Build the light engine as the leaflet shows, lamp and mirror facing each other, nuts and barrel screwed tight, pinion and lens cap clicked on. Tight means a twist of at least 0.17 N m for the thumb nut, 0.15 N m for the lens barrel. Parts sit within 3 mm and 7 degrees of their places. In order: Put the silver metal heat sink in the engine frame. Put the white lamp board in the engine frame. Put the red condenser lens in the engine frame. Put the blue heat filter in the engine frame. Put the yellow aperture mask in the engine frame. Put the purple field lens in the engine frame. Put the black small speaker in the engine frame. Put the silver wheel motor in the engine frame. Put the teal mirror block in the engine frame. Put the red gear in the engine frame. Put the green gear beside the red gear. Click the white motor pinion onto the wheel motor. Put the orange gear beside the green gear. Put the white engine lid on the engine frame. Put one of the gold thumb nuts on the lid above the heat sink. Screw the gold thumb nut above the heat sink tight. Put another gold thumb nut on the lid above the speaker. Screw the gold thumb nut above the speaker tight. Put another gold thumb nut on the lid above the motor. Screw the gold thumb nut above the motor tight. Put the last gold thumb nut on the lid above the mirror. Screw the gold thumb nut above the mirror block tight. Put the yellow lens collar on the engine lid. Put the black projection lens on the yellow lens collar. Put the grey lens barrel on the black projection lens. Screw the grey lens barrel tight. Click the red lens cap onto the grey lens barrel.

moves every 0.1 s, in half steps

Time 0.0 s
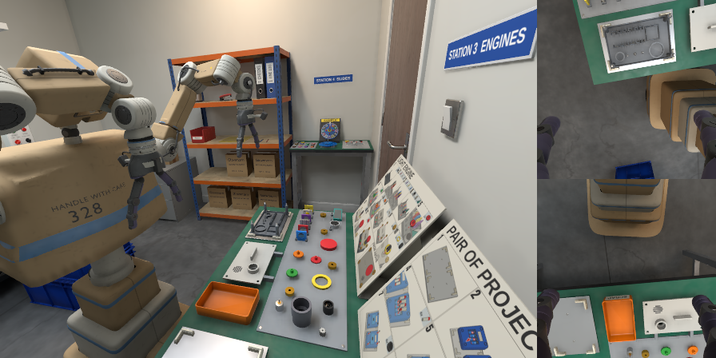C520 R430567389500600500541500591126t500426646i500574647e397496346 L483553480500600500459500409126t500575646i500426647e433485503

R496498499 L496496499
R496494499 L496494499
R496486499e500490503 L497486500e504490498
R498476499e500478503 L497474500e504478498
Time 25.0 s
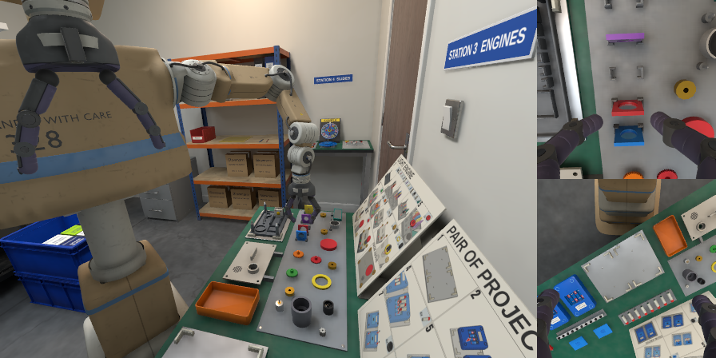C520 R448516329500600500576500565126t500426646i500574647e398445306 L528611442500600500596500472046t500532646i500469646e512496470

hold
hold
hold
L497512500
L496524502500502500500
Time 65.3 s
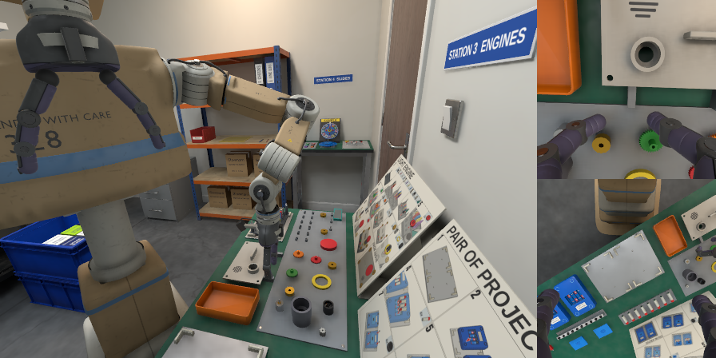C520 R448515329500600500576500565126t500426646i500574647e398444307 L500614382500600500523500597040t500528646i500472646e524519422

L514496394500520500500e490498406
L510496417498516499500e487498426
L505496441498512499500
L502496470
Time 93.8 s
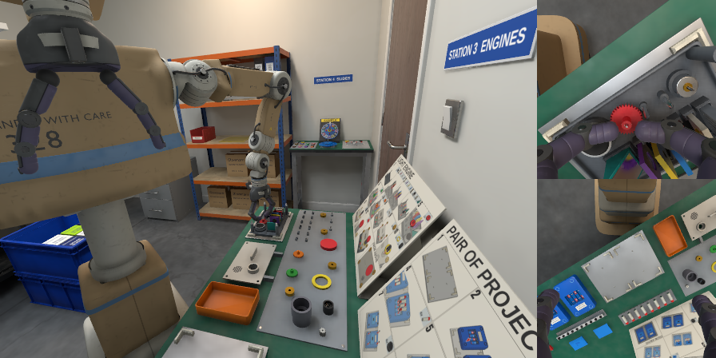C520 R448516329500600500576500565126t500426646i500574647e398445306 L491618462501600500575499566013t500516629i500486630e509497473

L506440471
L512450445499500502500t500500501i500499500
L522472414
L529490394
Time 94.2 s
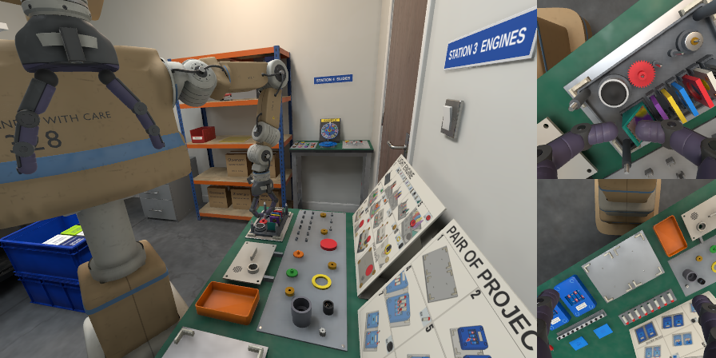C520 R448515329500600500576500565126t500426646i500574647e398445306 L495610449500600500575500566014t500516630i500485630e507490475

L533496384
L532496381
L531498385
L530498387
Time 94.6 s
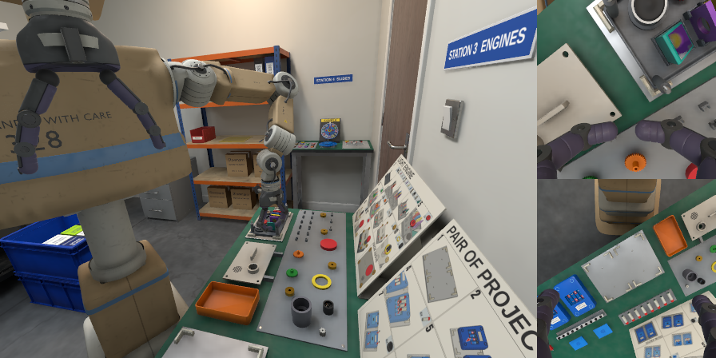C520 R448516329500600500576500565126t500426646i500574647e398445306 L503610424500600499575500566014t500516630i500485630e515501466

L530498387e542556410
L530498387e538548402
L531496388
L525504396
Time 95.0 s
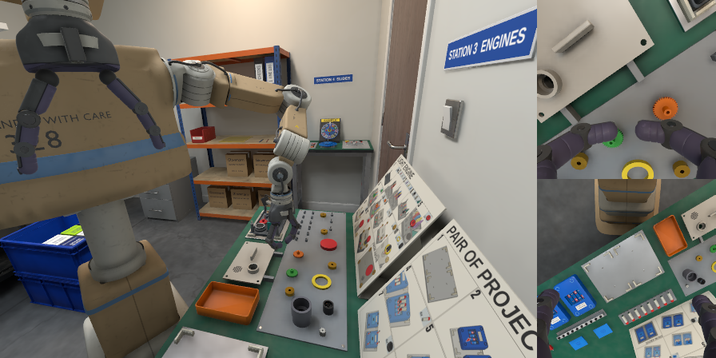C520 R448516329500600500576500565126t500426646i500574647e398445306 L510610401500600499575500566014t500516630i500485630e522512447

L523520410
L515534439
L506540471
L500532494
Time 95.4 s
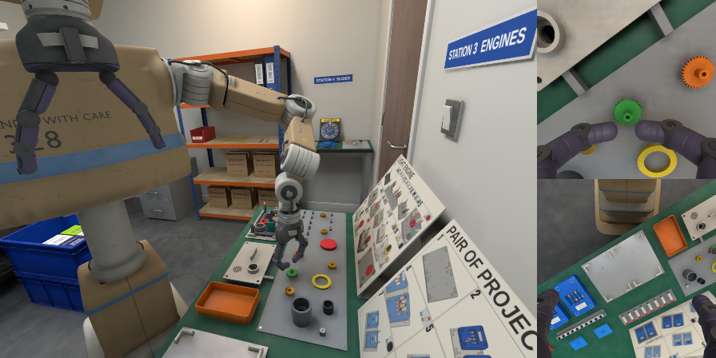C520 R448516329500600500576500565126t500426646i500574647e398445306 L513618390500600500575500566014t500516630i500485630e523519434

L497516500
hold
L497496500
hold
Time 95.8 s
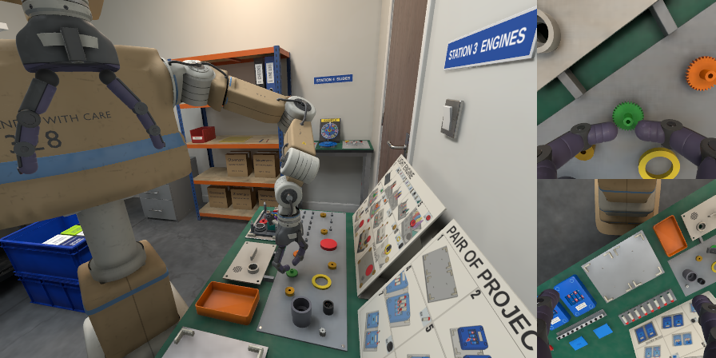C520 R448515329500600500576500565126t500426646i500574647e398445306 L513619390500600500575500566014t500516630i500485630e523520434

L499500502
L499510502
L497516500
L497518500
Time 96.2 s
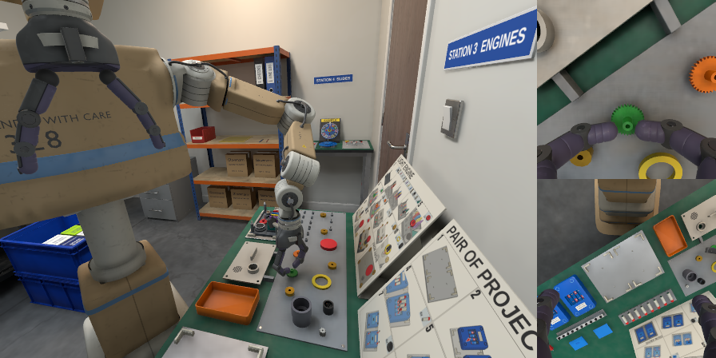C520 R448515329500600500576500565126t500426646i500574647e398445306 L513622390500600500575500566014t500516630i500485630e523521433

L497512500
L497504500
hold
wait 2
Lt500495500i500505500
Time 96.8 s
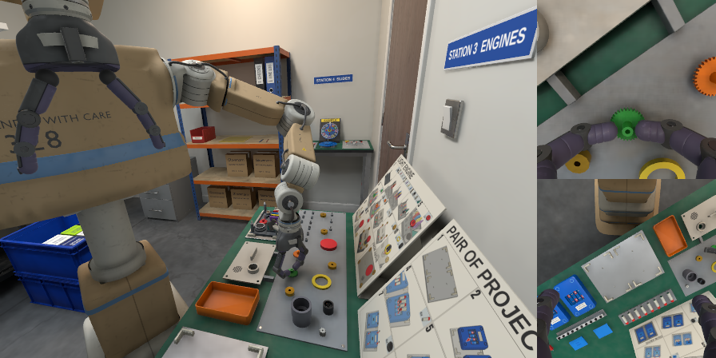C520 R448515329500600500576500565126t500426646i500574647e398445306 L513624390500600500575500566014t500516630i500485630e522522433

hold
Li500505500
Lt500499500i500502500
Lt500500499i500503498
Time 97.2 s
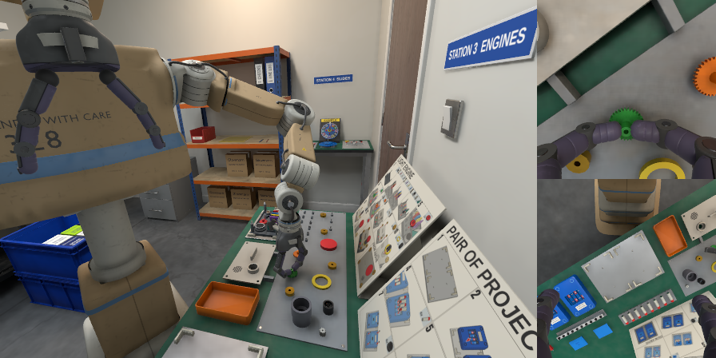C520 R448515329500600500576500565126t500426646i500574647e398445306 L513624390500600500575500566007t500512630i500488631e522522433

Lt500497497i500506496
Lt500495497i500508495
hold
L497486500t500495498i500507497
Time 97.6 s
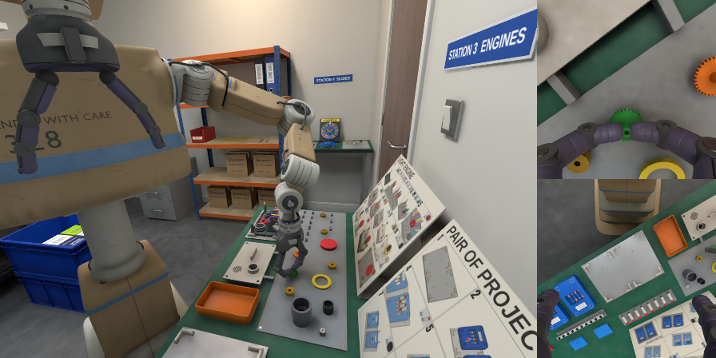C520 R448515329500600500576500565126t500426646i500574647e398445306 L513624390500600500575500566004t500511629i500490629e522522433

L497466500
L495444509i500508497
L490428528
L485434555
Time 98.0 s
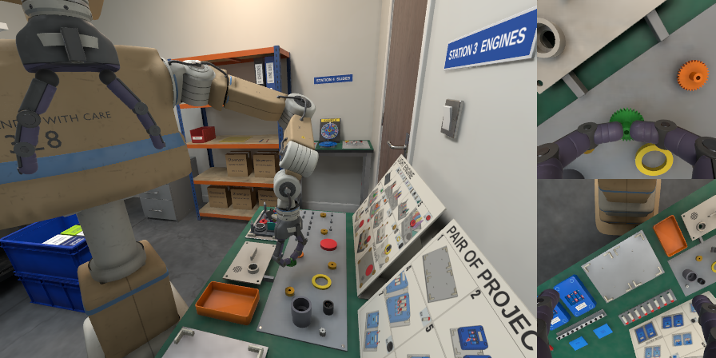C520 R448516329500600500576500565126t500426646i500574647e398445306 L512614392500600499575500566004t500511629i500490630e524517437

L476458587
L470480608
L466492618
L468496619
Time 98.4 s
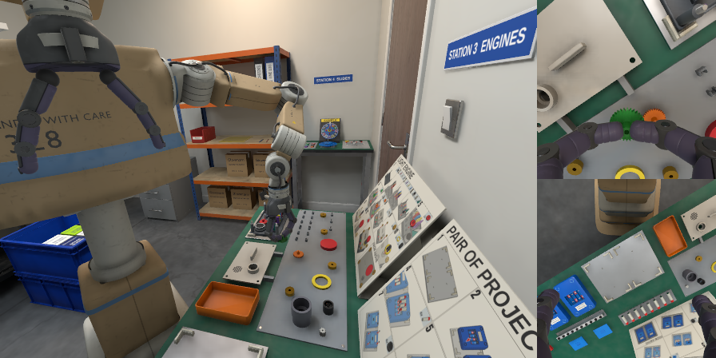C520 R448515329500600500576500565126t500426646i500574647e398445306 L508608410501600500575500566004t500511629i500490630e520508456

L469498618
L467496616
L469496618
L469496618e459438549
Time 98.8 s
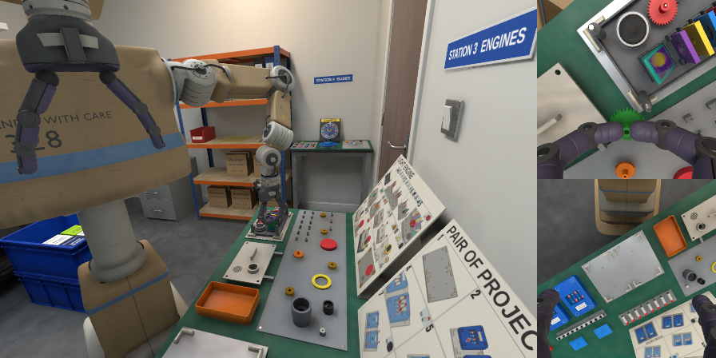C520 R448515329500600500576500565126t500426646i500574647e398445306 L501608437500600500575500566004t500511629i500490630e511495471

L469496618e459446539
L471500612
L473506603
L477516580
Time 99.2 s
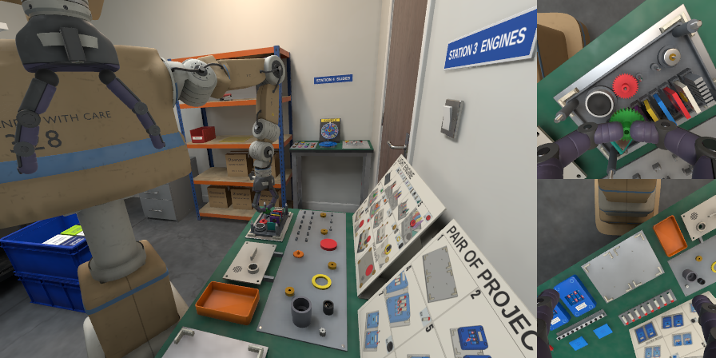C520 R448515329500600500576500565126t500426646i500574647e398445306 L495609460500600500575500566004t500511629i500490630e505486477

L484528550
L491526524
L496512507
hold
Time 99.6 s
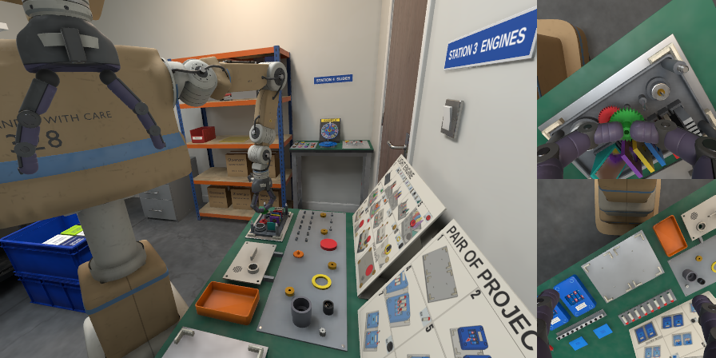C520 R448516329500600500576500565126t500426646i500574647e398445306 L493614467500600500575500566004t500511629i500490630e506489476

hold
hold
L497498500
hold
L497502500
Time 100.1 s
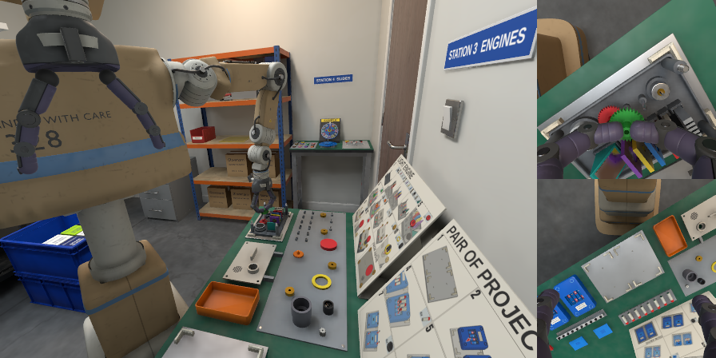C520 R448515329500600500576500565126t500426646i500574647e398445306 L493614467500600500575500566004t500511629i500490630e506490476

L497504500
L497506500
L497506500
L497508500
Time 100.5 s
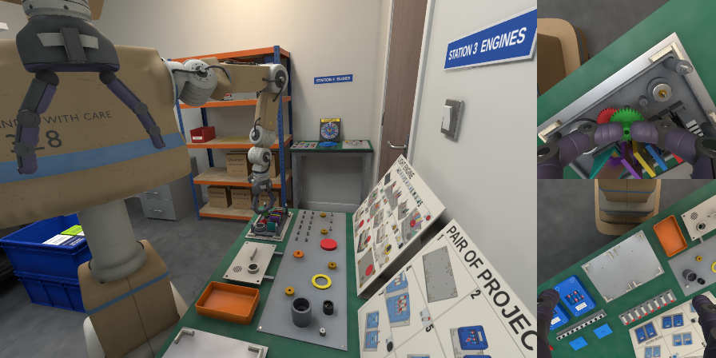C520 R448515329500600500576500565126t500426646i500574647e398445306 L493616467500600500575500566004t500511629i500490630e507491475

L497508500
L497508500
L497508500
L497508500
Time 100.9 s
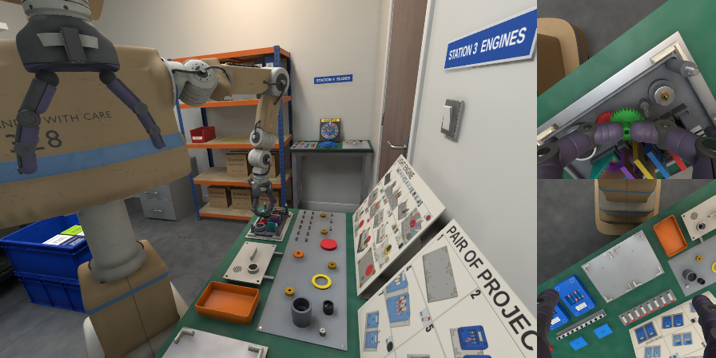C520 R448515329500600500576500565126t500426646i500574647e398445306 L493618467500600500575500566004t500511629i500490630e508494474

L497508500
L497508500
L497506500
hold
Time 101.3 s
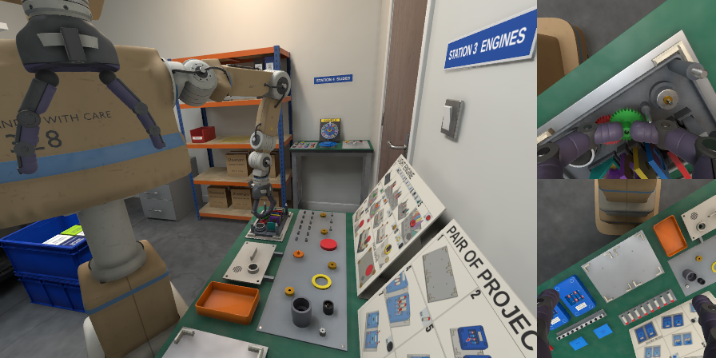C520 R448515329500600500576500565126t500426646i500574647e398445306 L493621467500600500575500566004t500511629i500490630e509496473

hold
L498498499
hold
hold
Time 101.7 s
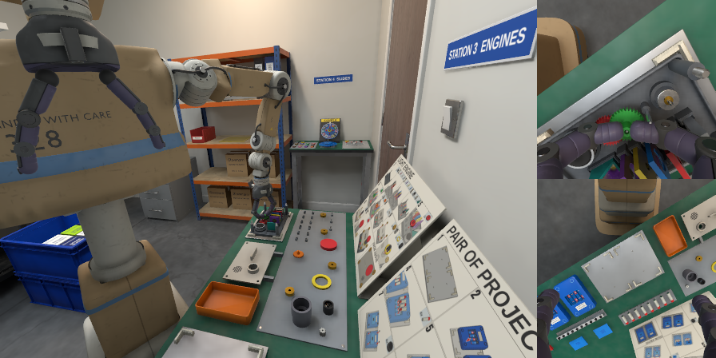C520 R448515329500600500576500565126t500426646i500574647e398445306 L493621467500600500575500566004t500511629i500490630e509496473

hold
hold
Lt500498499i500504498
Lt500501500i500499500
Lt500503500i500497500
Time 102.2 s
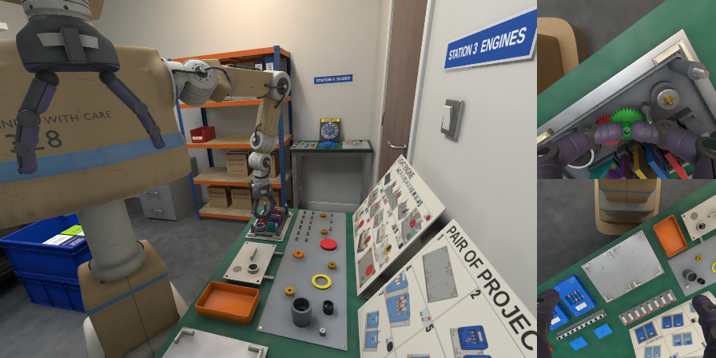C520 R448515329500600500576500565126t500426646i500574647e398445306 L493621467500600500575500566005t500512630i500490630e509496473

Lt500504500i500496500
Lt500504500i500496500
Lt500502500
Lt500501500i500498500
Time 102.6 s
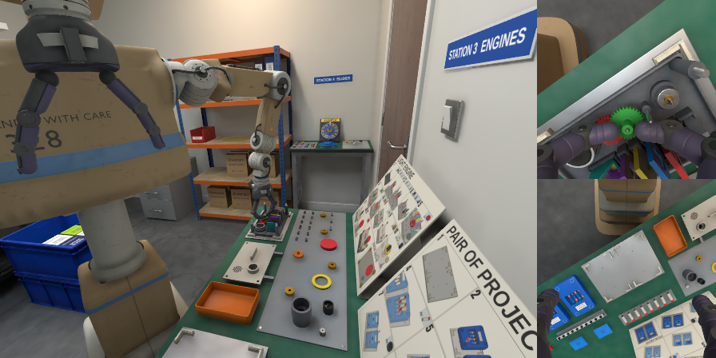C520 R448515329500600500576500565126t500426646i500574647e398445306 L493621467500600500575500566014t500516630i500485630e509496473

hold
hold
hold
L497482500
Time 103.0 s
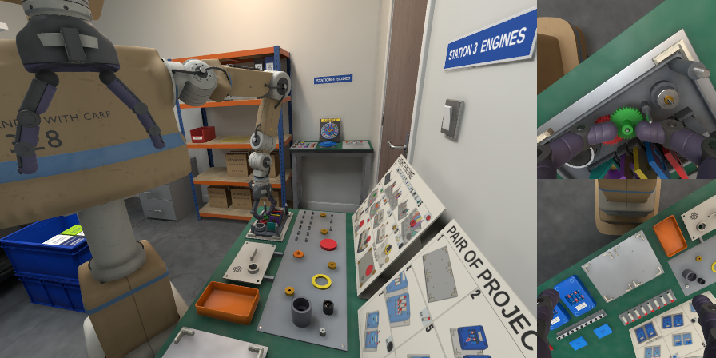C520 R448516329500600500576500565126t500426646i500574647e398445306 L493621467500600500575500566015t500516630i500485630e509496473

L498462496
L504444477
L511438449
L519450419
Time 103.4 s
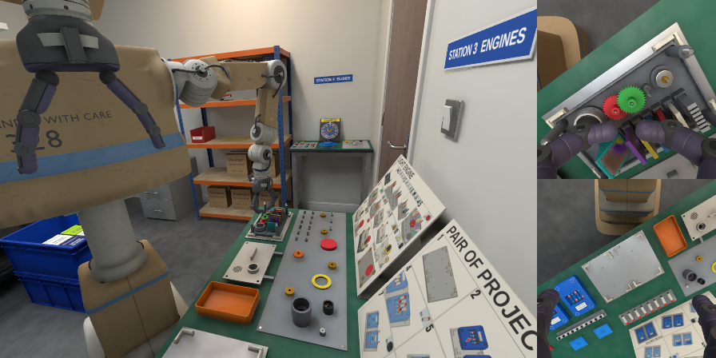C520 R448515329500600500576500565126t500426646i500574647e398445306 L495611462500600500575500566015t500516630i500485630e505487477

L524474394502502501500
L527492381
L529498378500502500500
L529498378
